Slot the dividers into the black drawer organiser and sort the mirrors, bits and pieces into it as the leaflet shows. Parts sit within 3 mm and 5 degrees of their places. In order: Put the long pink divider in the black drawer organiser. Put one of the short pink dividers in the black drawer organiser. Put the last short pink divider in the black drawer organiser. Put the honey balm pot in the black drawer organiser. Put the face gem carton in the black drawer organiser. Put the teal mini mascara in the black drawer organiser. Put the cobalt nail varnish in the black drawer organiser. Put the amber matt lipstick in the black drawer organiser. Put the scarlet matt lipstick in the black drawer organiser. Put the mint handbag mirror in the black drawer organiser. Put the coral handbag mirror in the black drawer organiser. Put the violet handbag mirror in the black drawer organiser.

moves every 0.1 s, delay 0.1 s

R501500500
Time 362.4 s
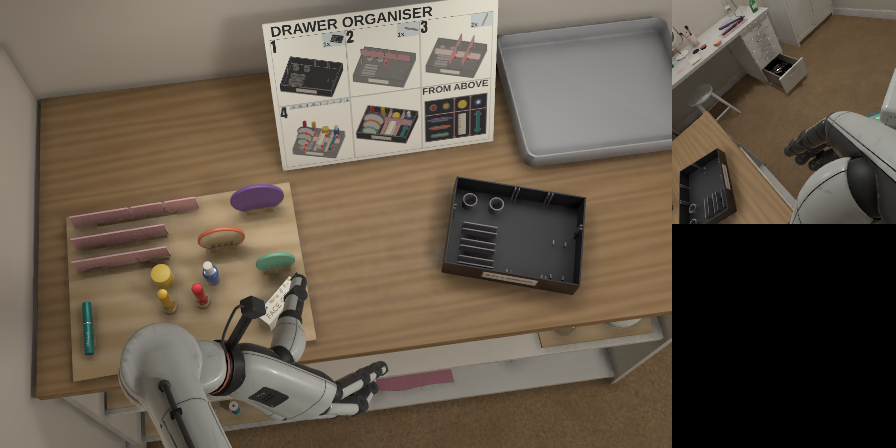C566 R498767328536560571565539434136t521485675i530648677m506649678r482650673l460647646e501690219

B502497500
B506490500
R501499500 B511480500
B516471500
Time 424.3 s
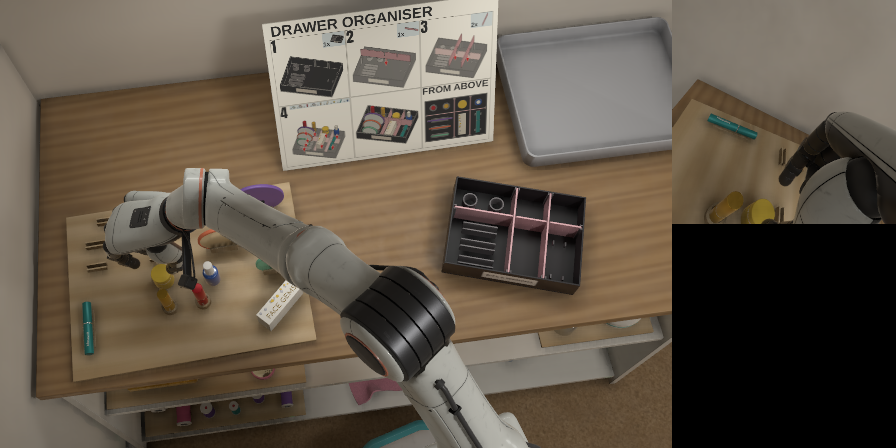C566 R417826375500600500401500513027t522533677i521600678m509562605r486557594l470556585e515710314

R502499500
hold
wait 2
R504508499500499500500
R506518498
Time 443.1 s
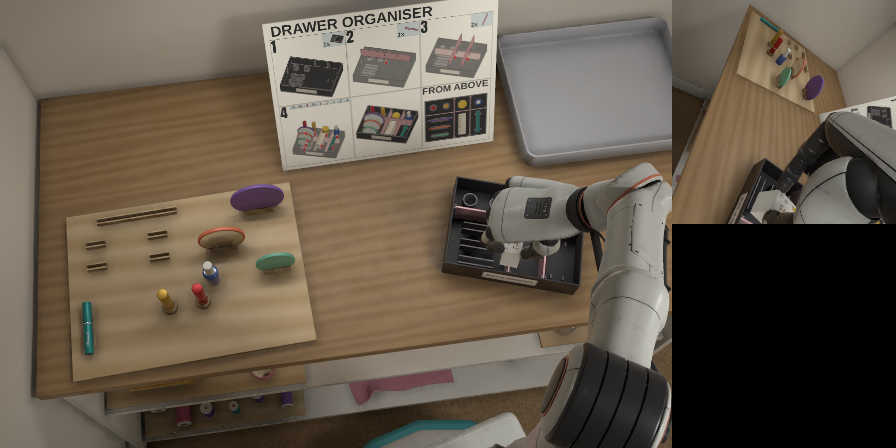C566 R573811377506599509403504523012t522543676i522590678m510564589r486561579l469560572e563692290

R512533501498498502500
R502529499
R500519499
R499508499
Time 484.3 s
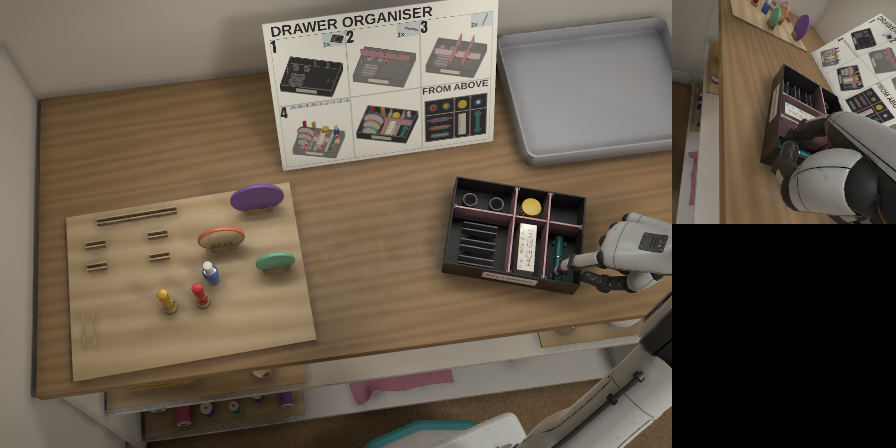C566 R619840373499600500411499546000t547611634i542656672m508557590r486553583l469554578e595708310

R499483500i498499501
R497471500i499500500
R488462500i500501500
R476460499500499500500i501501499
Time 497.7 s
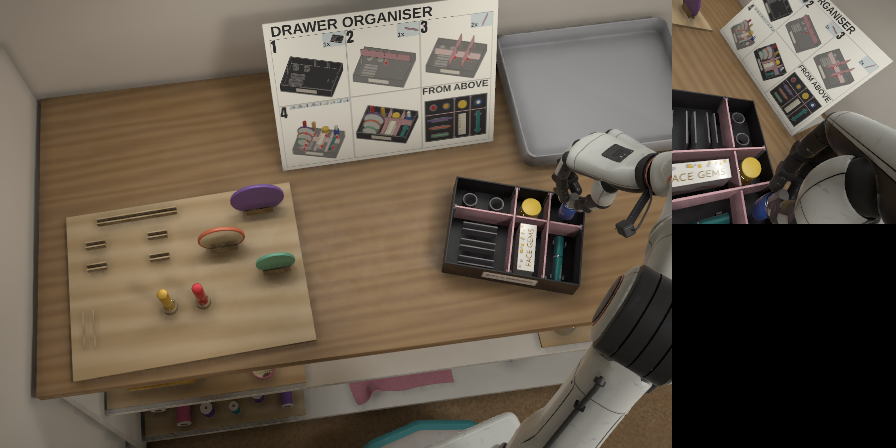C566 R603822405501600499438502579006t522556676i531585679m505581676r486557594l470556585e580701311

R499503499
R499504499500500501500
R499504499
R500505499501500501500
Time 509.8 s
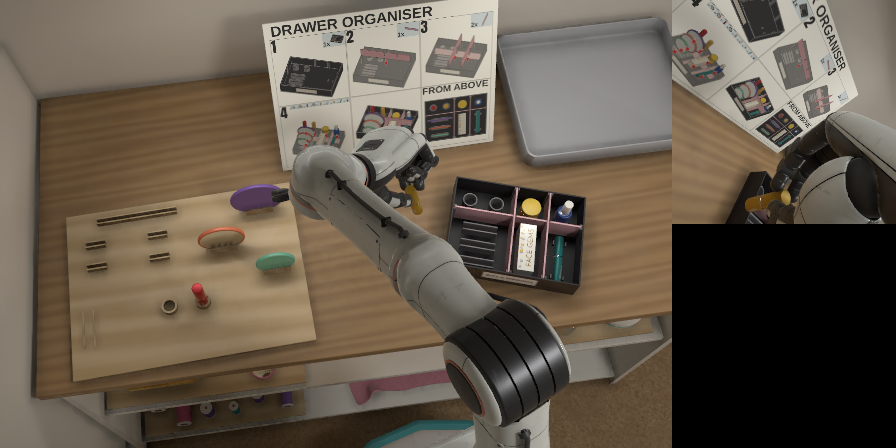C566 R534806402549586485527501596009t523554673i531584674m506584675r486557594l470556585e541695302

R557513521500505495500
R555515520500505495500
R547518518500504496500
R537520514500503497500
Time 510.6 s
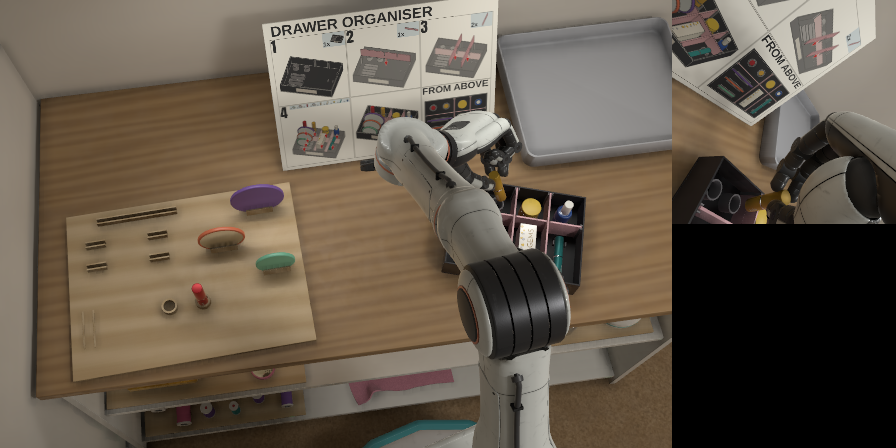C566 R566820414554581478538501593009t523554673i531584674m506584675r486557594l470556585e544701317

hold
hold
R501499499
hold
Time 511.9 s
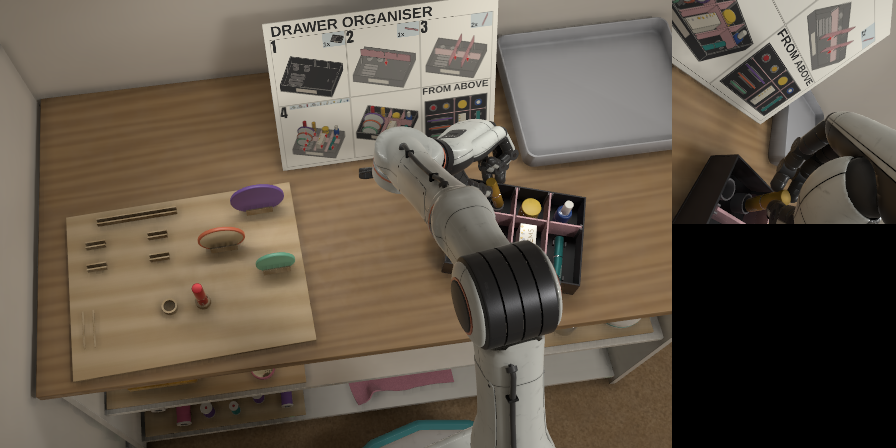C566 R565825414554581477538501593009t523554673i531584674m506584675r486557594l470556585e543703319

R499501500500500502500
R504501497501500504500
R507500496503500507500
R507499496504500508500
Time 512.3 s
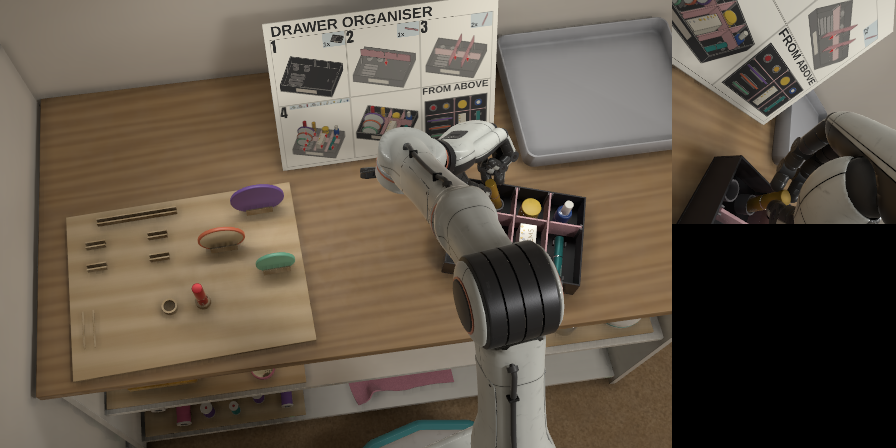C566 R566826414551583478538502593009t523554673i531584674m506584675r486557594l470556585e544703319

R507499496504500508500
R508499496503500508500
R508500496503500508500
R507500497504500508500
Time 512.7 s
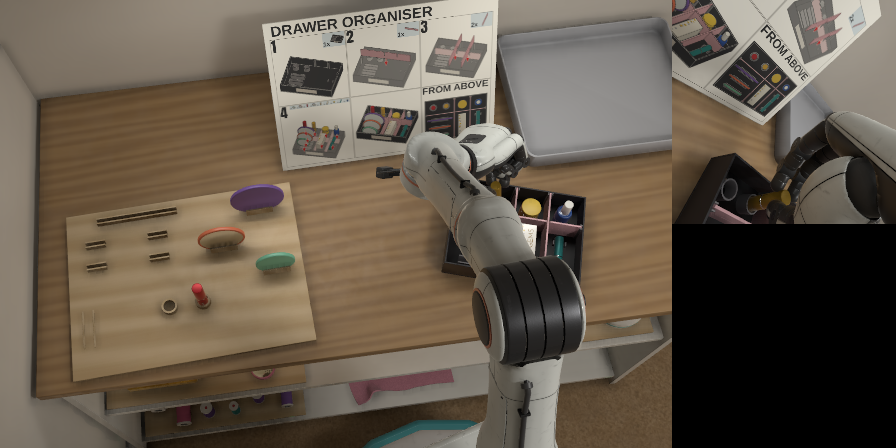C566 R568826413540590482538501593009t523554673i531584674m506584675r486557594l470556585e548700314

R506501497504500508500
R507501497503500508500
R506502497502500506500
R504503498502500504500
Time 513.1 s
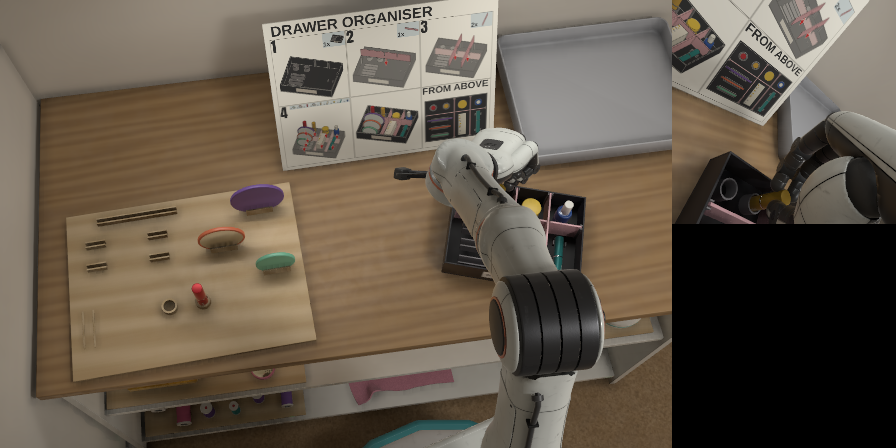C566 R570828412528595487537502593009t523554673i531584674m506584675r486557594l470556585e552697309

R502505498
R502505498501501502500
hold
R500499499500500499500
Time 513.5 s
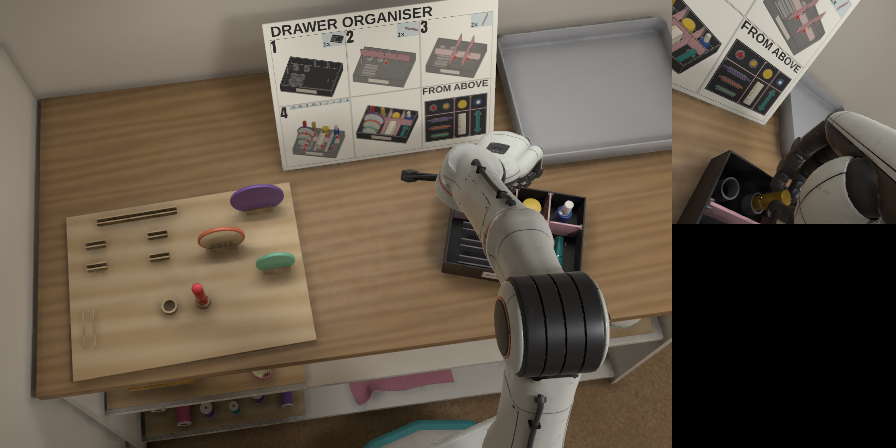C566 R571829412525596488538501593009t522554673i531584674m506584675r486557594l470556585e553697310

hold
hold
hold
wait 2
Rt500500502i499502500m500503500
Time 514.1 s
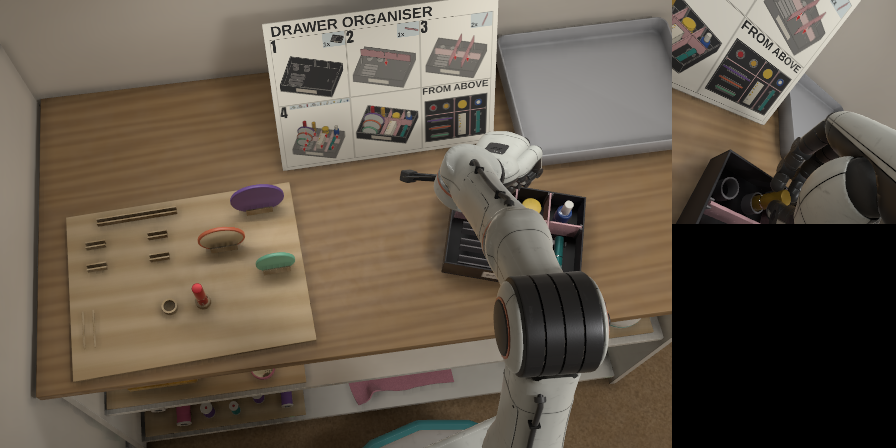C566 R571829412526596488538501593009t522554673i531584674m506584675r486557594l470556585e553697310

Rt500502501
Ri499502500m501503500
Rt500499502i499502500m501503500
Rt500497502i500502500
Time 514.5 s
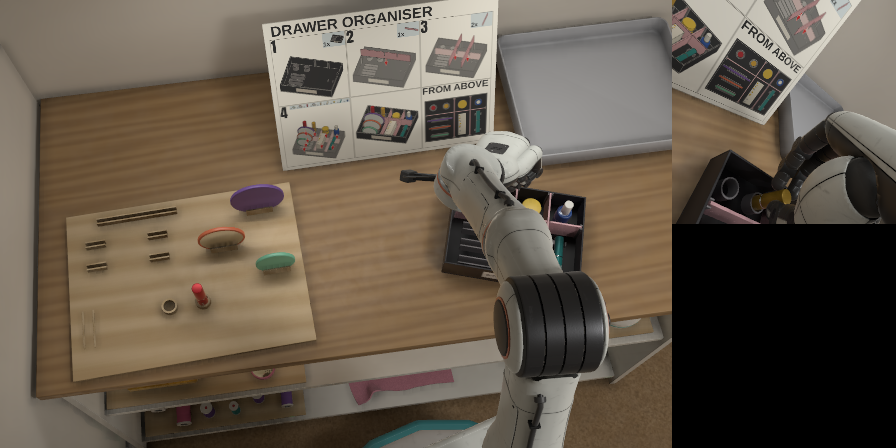C566 R571829412527596488538501593013t522554675i530587674m506588675r486557594l470556585e553697310

Rt499494502i500502500m500503500
Rt499494501i501502500m499503500
Rt499497500i500502501m499501501
Ri500498500m500498500
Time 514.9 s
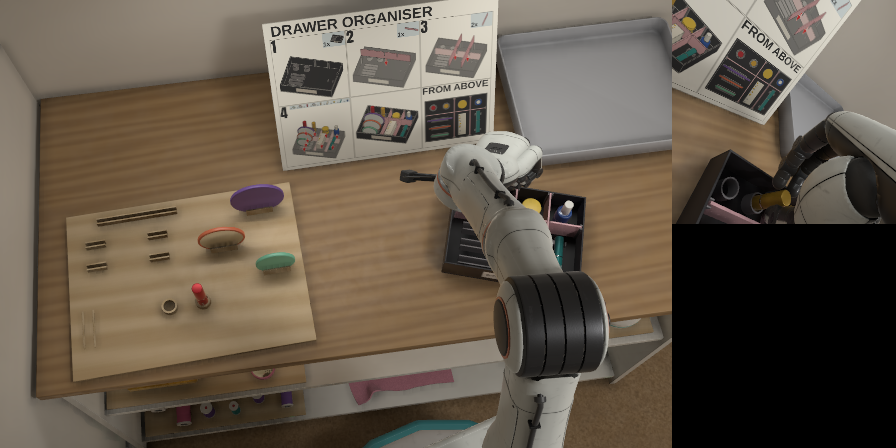C566 R571829412527596488538501593022t521548677i530590674m506592675r486557594l470556585e553697310

Rm500497500
Ri500498500m500497500
Ri500498500
Ri500498500m500499501
Rm500500501
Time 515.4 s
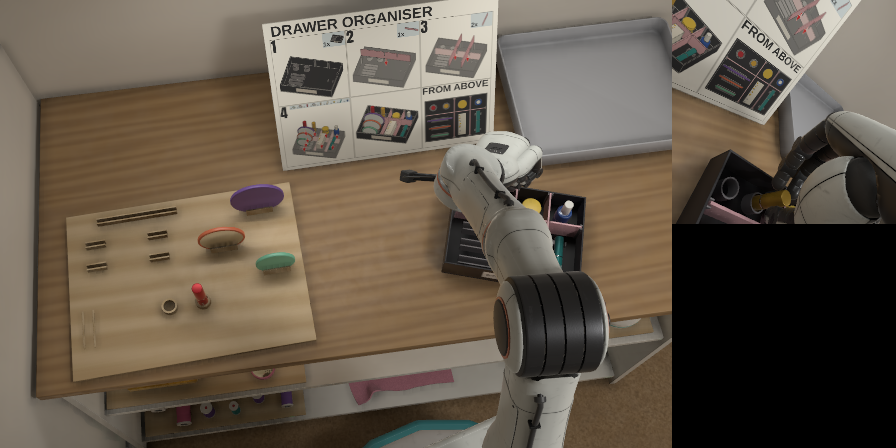C566 R571829412527596488538501593018t521548677i530588675m506588675r486557594l470556585e553697310

Ri500498500
R499500499m500501501
Rm500501501
Rm500501501
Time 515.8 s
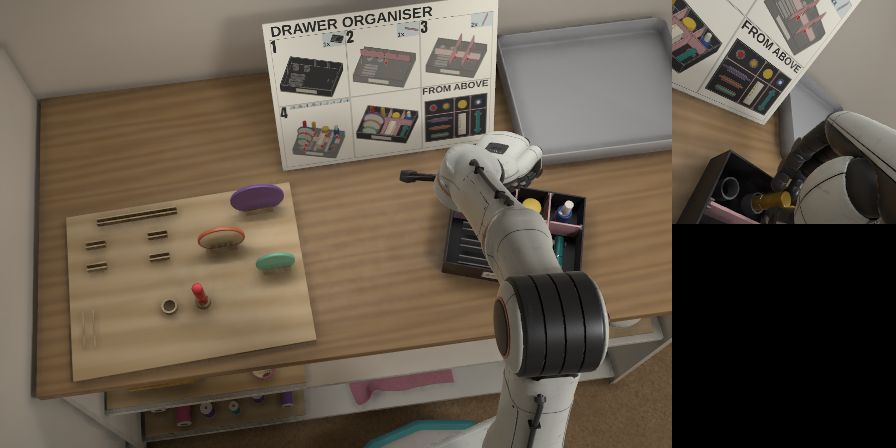C566 R570829412527596488538501593017t521548677i530585675m506588677r486557594l470556585e553697310

Rm500501501
Ri500500501
R499493499t500492500i504508503m503503500
R498483498
R487477495
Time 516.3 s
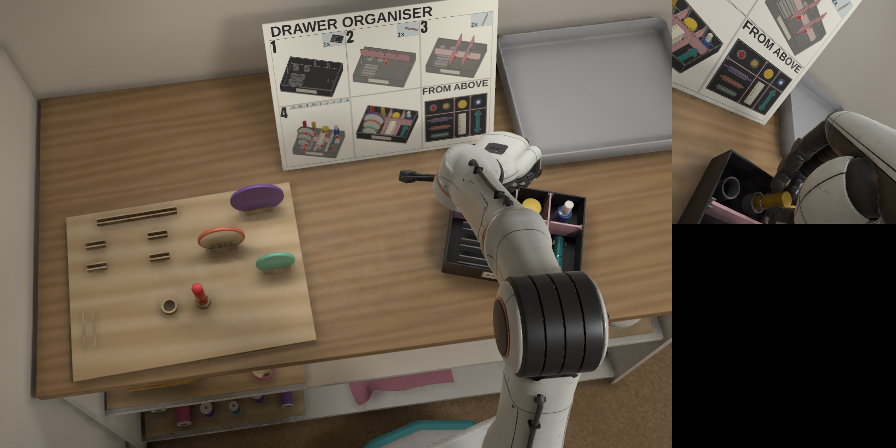C566 R570829411527596488538501593021t521547677i531587676m506590678r486557594l470556585e552697309

R470478489500500501500
R456482484
R447486481
R442490479
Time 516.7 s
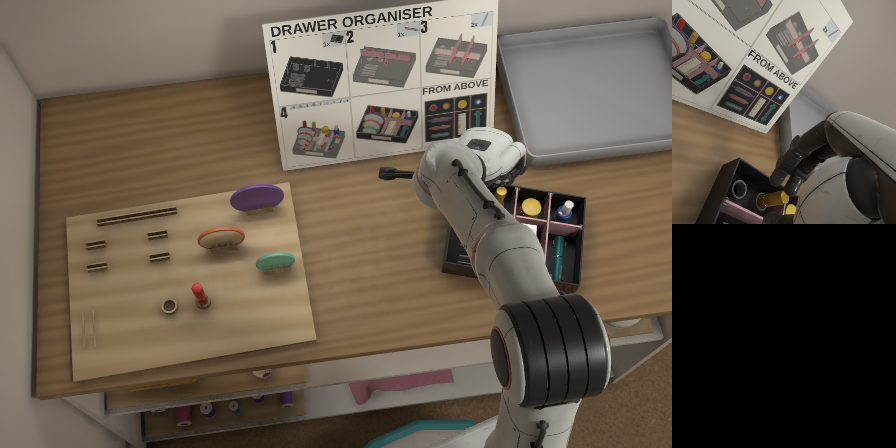C566 R559819408526596489537500593031t521540677i534592678m509593678r486557594l470556585e550694301

R441492479
R441493478
R441494478
R443495479
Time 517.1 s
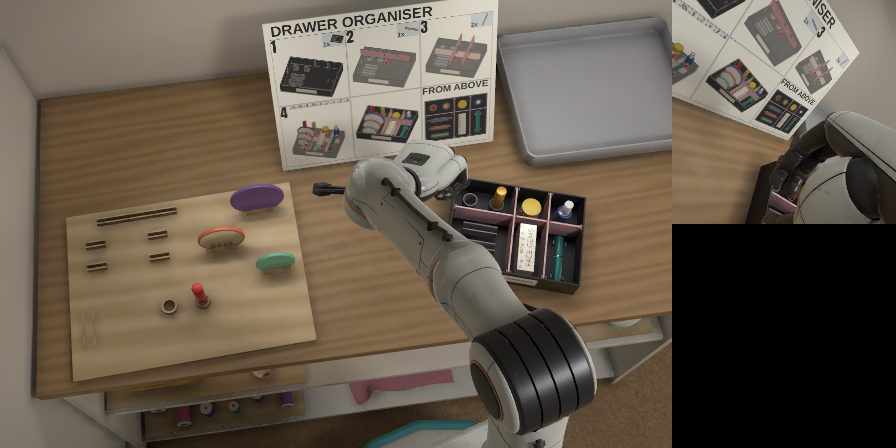C566 R533815398527596490538500593031t521540677i534593678m509593678r486557594l470556585e545693296

R442496480499500502500
R442497479
R442496479
R441497479
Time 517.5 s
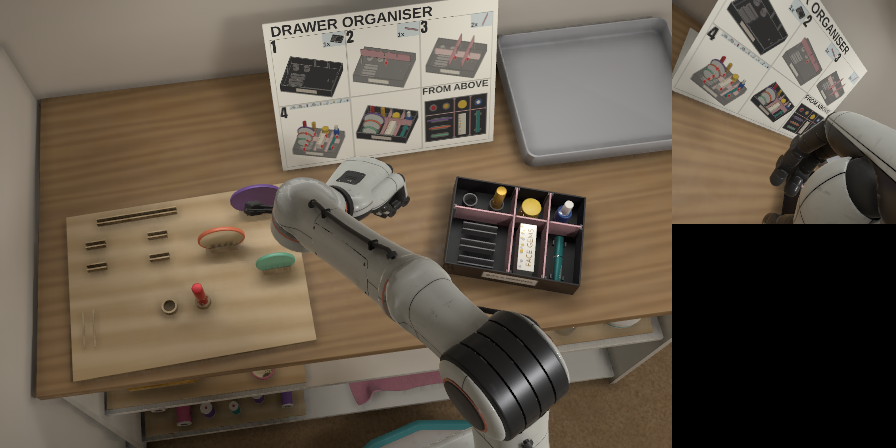C566 R508813389526596490537499593031t521540677i534593678m509593678r486557594l470556585e538694296

R441498479
R442498479
R443498479
R442499479
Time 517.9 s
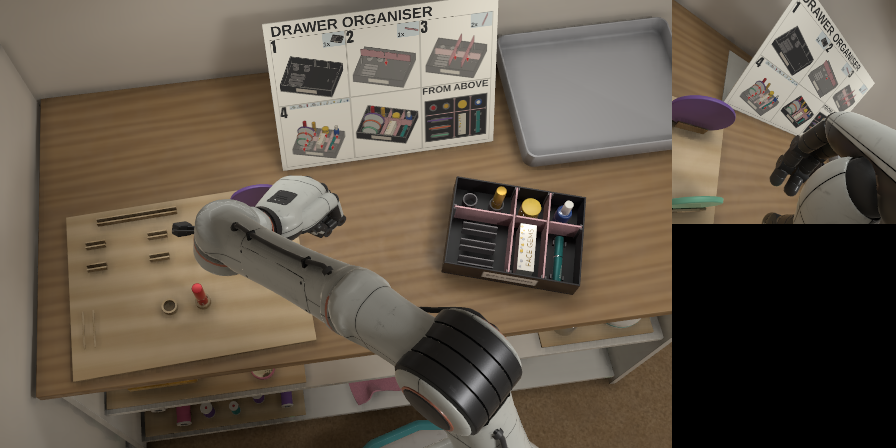C566 R482812380526596490538499593031t521540677i534593678m509593678r486557594l470556585e527698298

R441500479
R442500479
R443501479
R448502481500500502500
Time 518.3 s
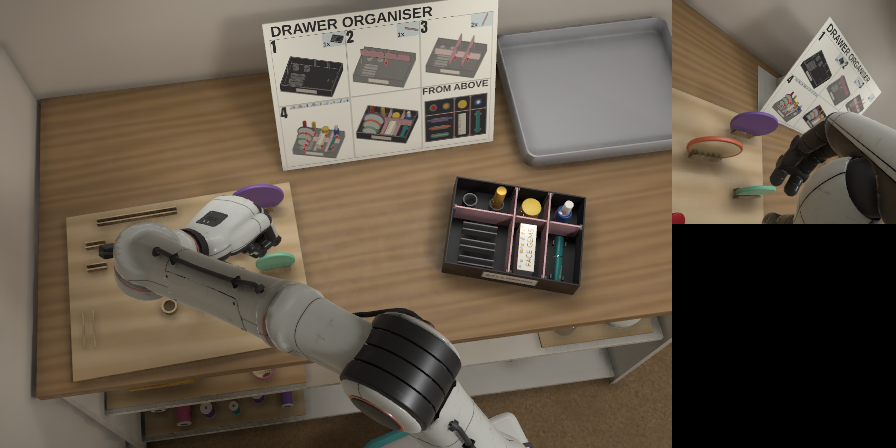C566 R457812371527596490538500593031t521540677i534593678m509593678r486557594l470556585e513704299

R457504484
R470508489
R485514495
R496514499
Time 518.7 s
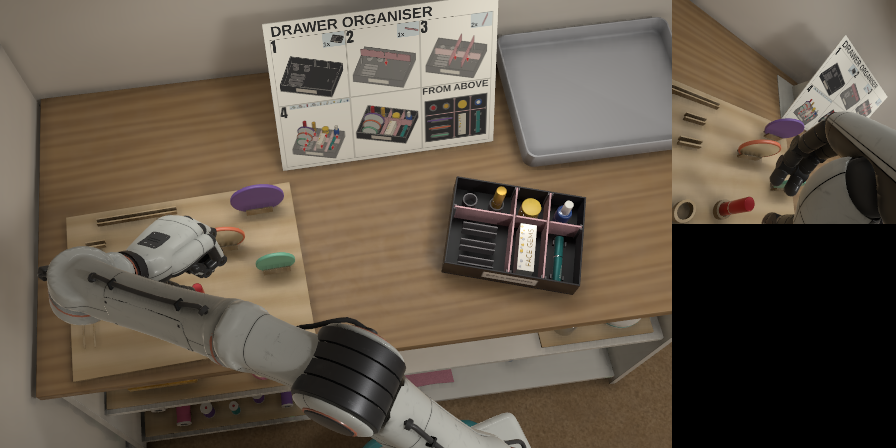C566 R437814364526596490538499593031t521540677i534593678m509593678r486557594l470556585e501713299

hold
hold
hold
hold
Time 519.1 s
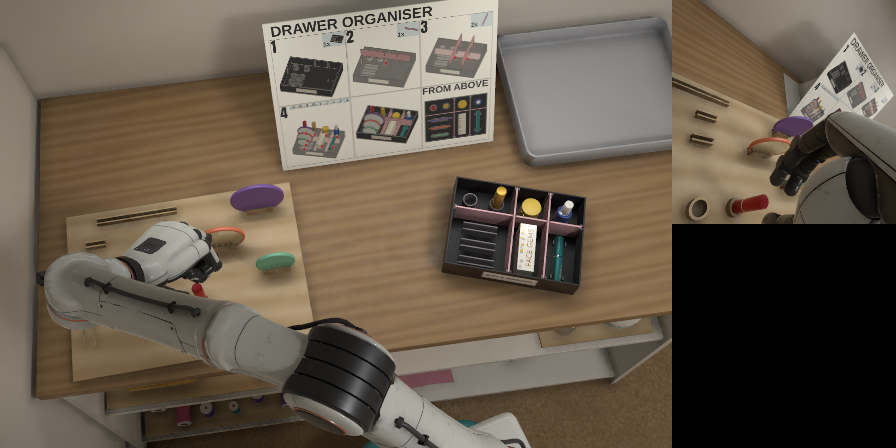C566 R436818364525596490538500593031t521540677i534593678m509593678r486557594l470556585e500714299

hold
R502499500
hold
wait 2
R501506499
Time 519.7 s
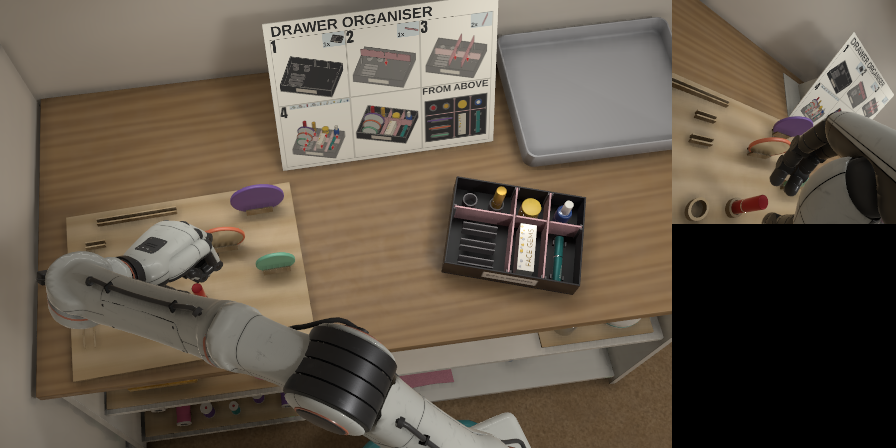C566 R436818364525596490538500593031t521540677i534593678m509593678r486557594l470556585e500714299

R501513499
R501517499
R502516499500499500500
R502514500
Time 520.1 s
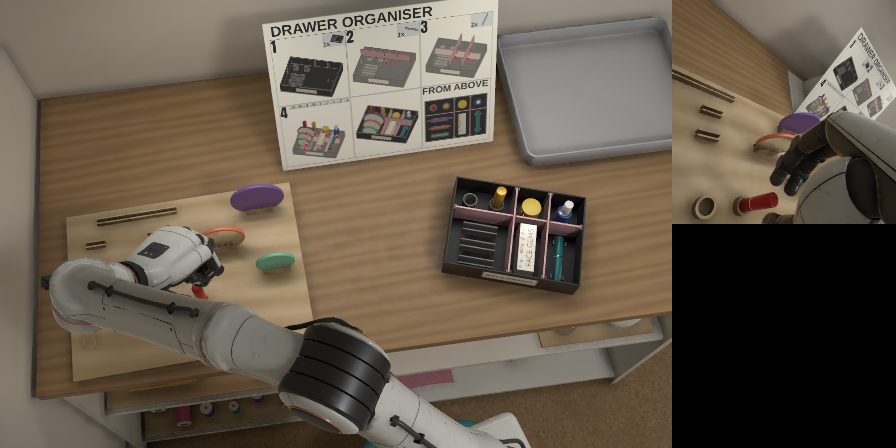C566 R436823364525596489537500593031t521540677i534593678m509593678r486557594l470556585e498716300

R501511500500500500500
R501506500
hold
hold
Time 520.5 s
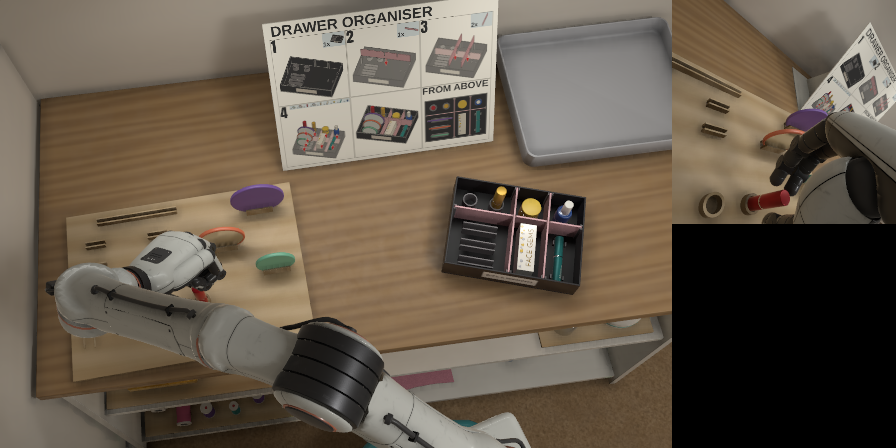C566 R436828364526596489537500593031t521540677i534593678m509593678r486557594l470556585e497717301

hold
Rt500503501i498498500m499498500
Rt501512497i498495499m499495498
Rm499495498
Rt502511497i499495499m499495498
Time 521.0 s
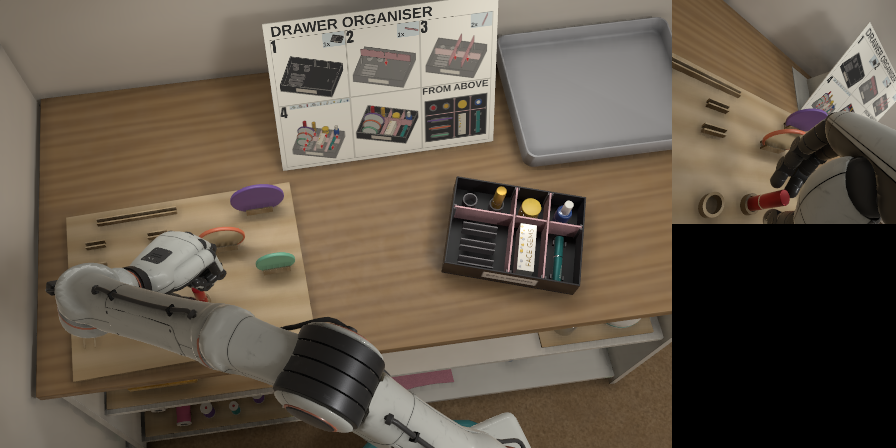C566 R436828364526596489537500593020t521548676i532589677m508589677r486557594l470556585e497717301

Rt502510497i499495498m499495498
Rt502509498i499495499m499495498
R501499499t501511496i499495498m499495497
Rm499495498
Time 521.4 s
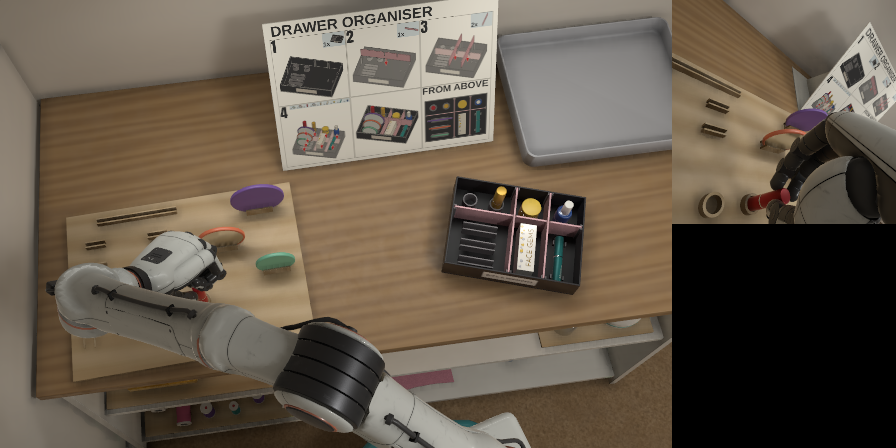C566 R436828364526596489537500593010t523555674i531587677m506585675r486557594l470556585e497717301

hold
Rt501508497m500495498
Ri499494498
hold
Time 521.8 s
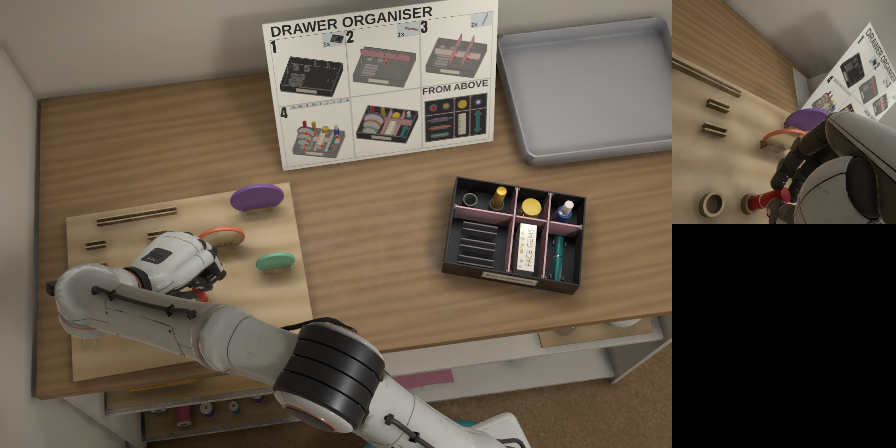C566 R436828364526596490537500593009t523555673i531587676m505584674r486557594l470556585e497717301

R501497500
R501487500
R501474500
R501459499
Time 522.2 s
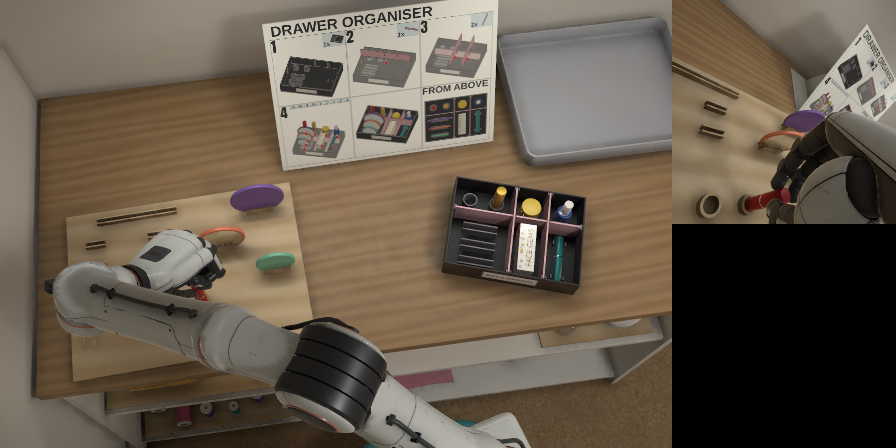C566 R436824364525596490537500593009t523555673i531587676m505583674r486557594l470556585e497717300

R505453501
R522462509499500498500
R541477518498500496500
R553490522498500496500
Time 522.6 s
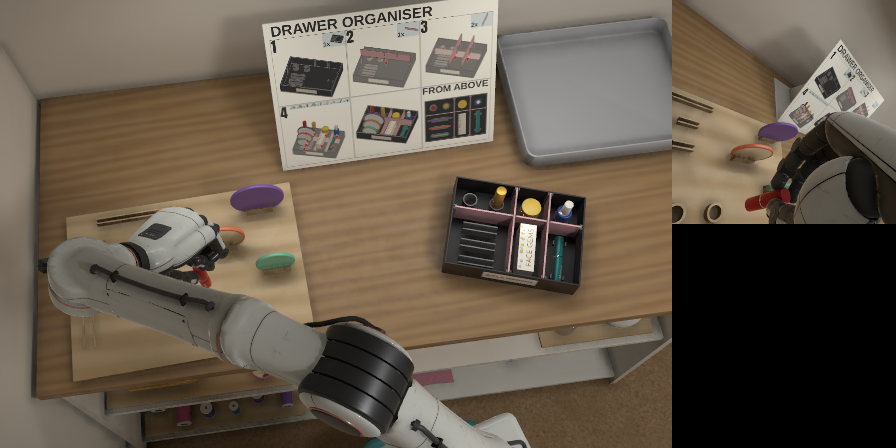C566 R442808367527596489537500593009t523555673i531587676m505583674r486557594l470556585e504710299

R557495524498500495500
R557498524498501495500
R558500525498501495500
R559500525499500495500
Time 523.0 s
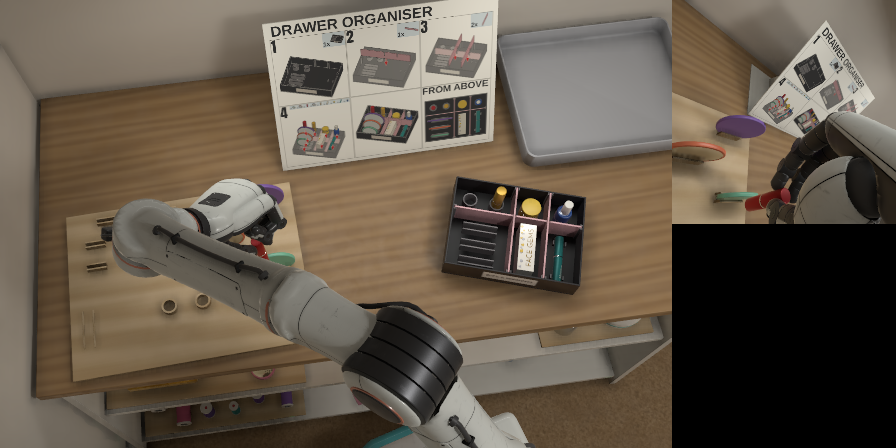C566 R467806377532593485537502593009t523555673i531587676m505583674r486557594l470556585e516704300

R558501524499500494500
R558501524499500494500
R558502525499500494500
R558502525499500495500
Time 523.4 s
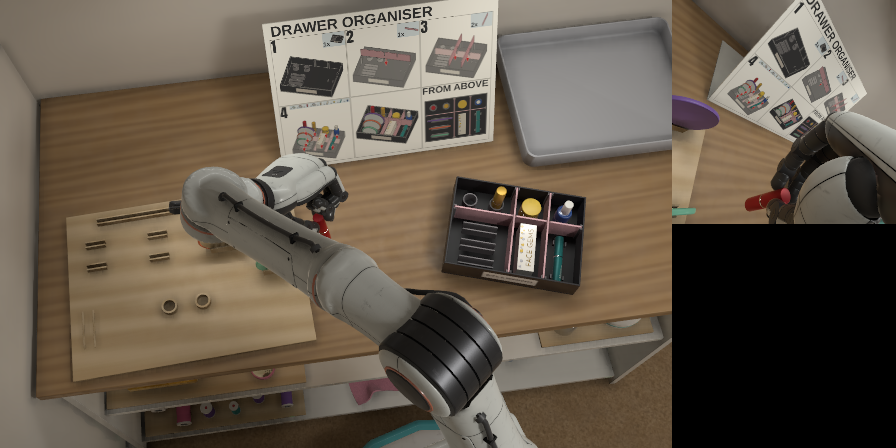C566 R492806388539590483537502593009t523555673i531587676m505583674r486557594l470556585e525700302

R559503525499500495500
R559504525499500494500
R558504525499500494500
R558505525500500495500
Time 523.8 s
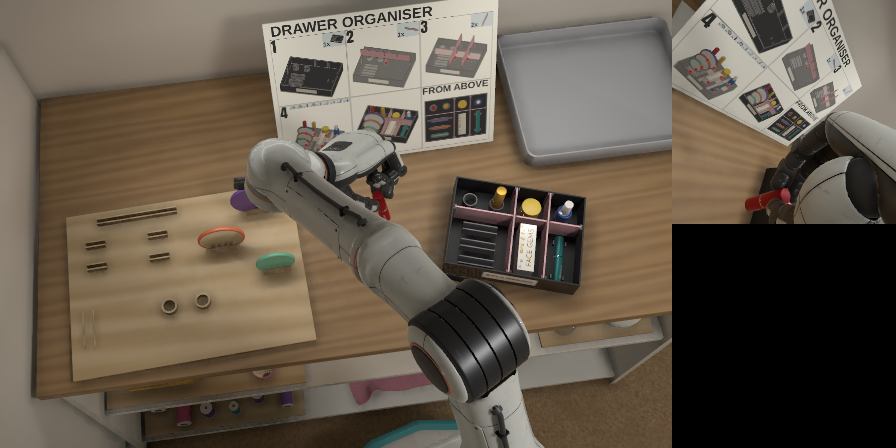C566 R517808399545587480538502593009t523555673i531587676m505583674r486557594l470556585e532699306

R557506525500499495500
R557509524499499495500
R556511523499500495500
R547516519500500495500
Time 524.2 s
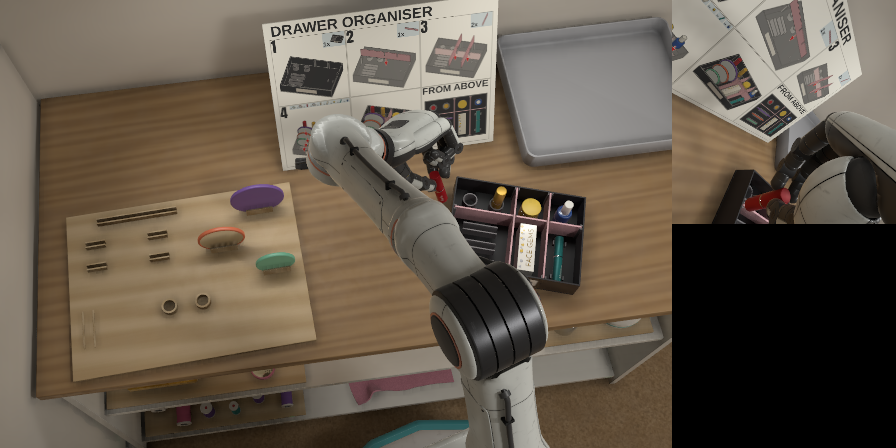C566 R545812412551583477538502592009t523555673i531587676m505583674r486557594l470556585e539701313

R534520515501499496500
R519523508
R506521502
R500512499
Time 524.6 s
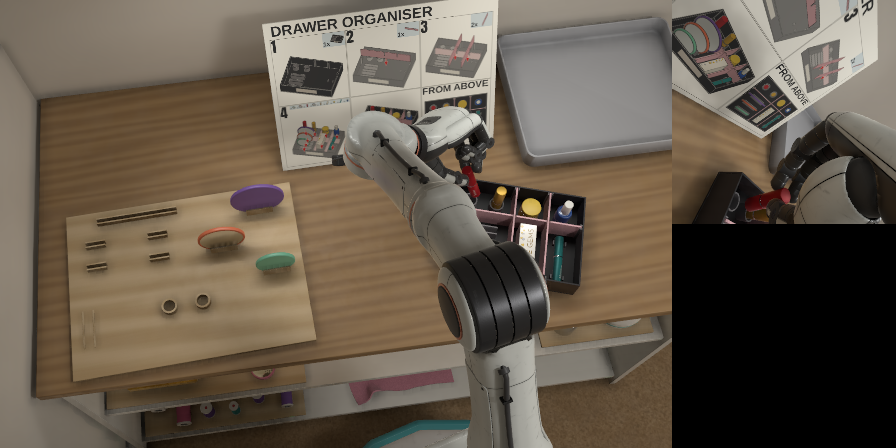C566 R554821416554581477538501593009t523555673i531587676m505583674r486557594l470556585e539704320

hold
hold
hold
hold
R500500499
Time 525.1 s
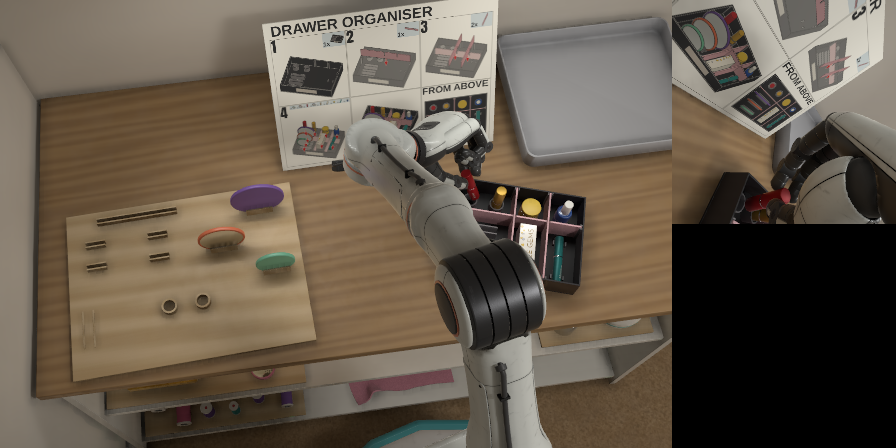C566 R554822416554581478537500593009t523555673i531587676m505583674r486557594l470556585e539704320

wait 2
R500499500
hold
R500499499
R500500498
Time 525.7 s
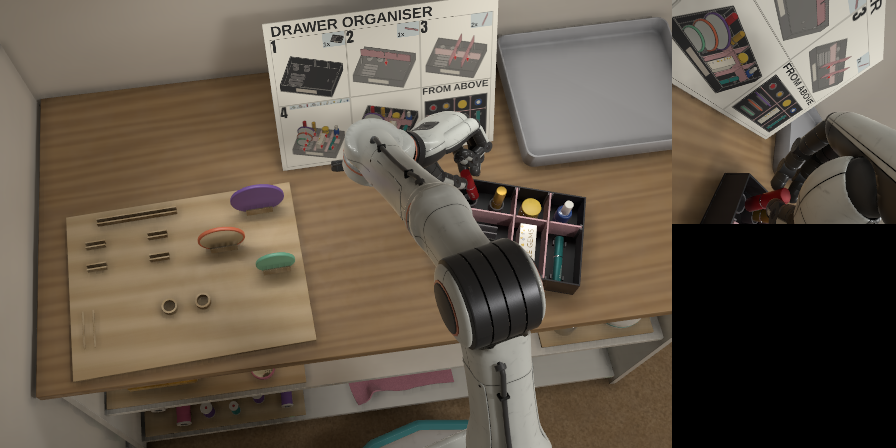C566 R554822416554581478537500593009t523555673i531587676m505583674r486557594l470556585e539704320

R500502497501500502500
R499504497502499503500
R500504498
R500505499
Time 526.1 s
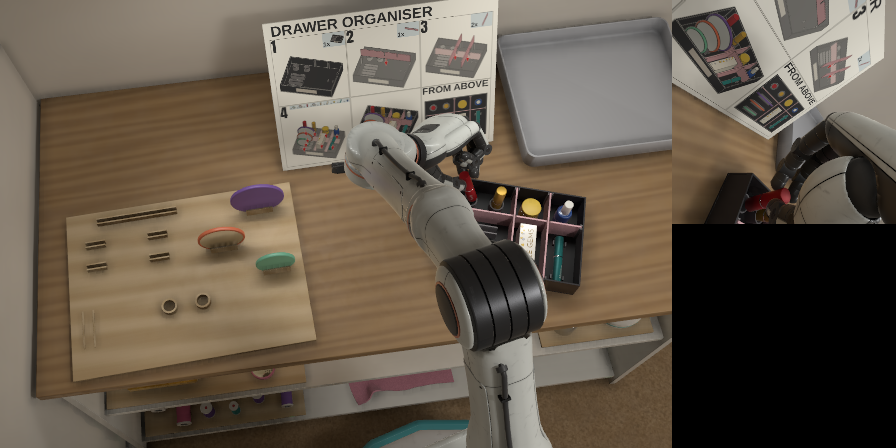C566 R553823415552583479537500593009t523555673i531587676m505583674r486557594l470556585e540704319

R499504500
R498502500
R499501499501500502500
R503501498502500504500
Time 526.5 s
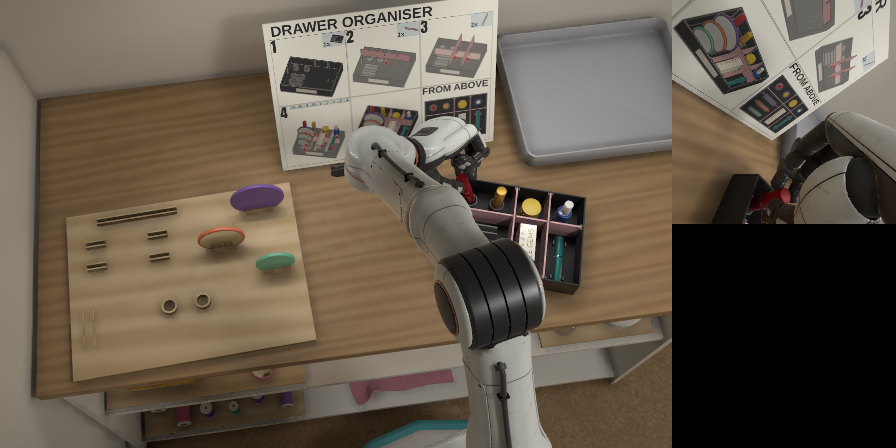C566 R553825416552583480537500593009t523555673i531587676m505583674r486557594l470556585e539704320

R507500497503500506500
R507500497504500508500
R507499496504500509500
R507499496503500509500
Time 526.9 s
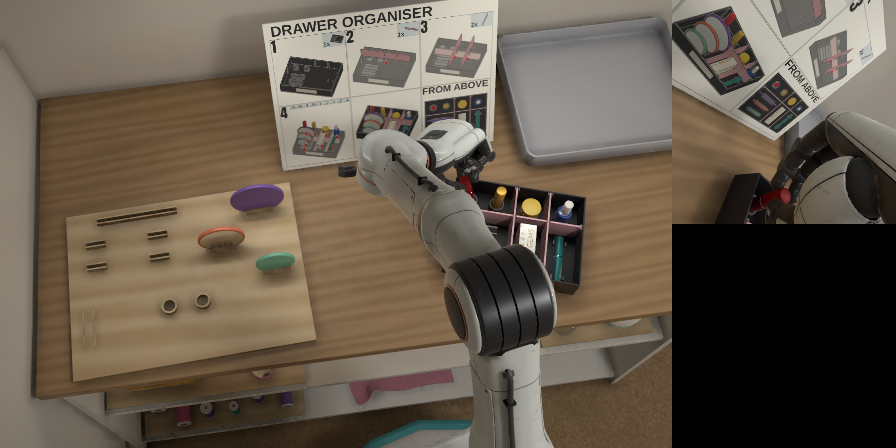C566 R554826415545588483537499593009t523555673i531587676m505583674r486557594l470556585e542702317

R508499497503500508500
R507500497504500508500
R507501496504500507500
R507501497503500507500
